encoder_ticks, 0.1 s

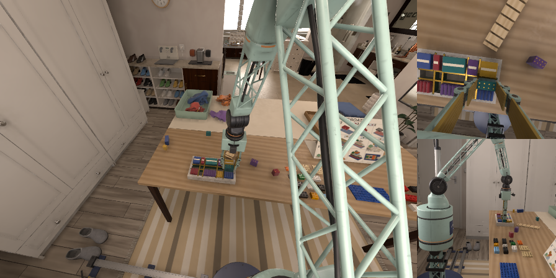R joints -16 37 127 0 16 16, 602 164 89, 0 0 -100, 0 -100 0, 57. Torso joints 147. Base. Camera 62 221 783, 73 10 -67, 13 -99 0
1867,2467,3498,2052,2229,2227,57,147,0,0,2048

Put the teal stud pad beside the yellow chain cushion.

1867,2480,3501,2052,2212,2227,47,147,0,0,2048
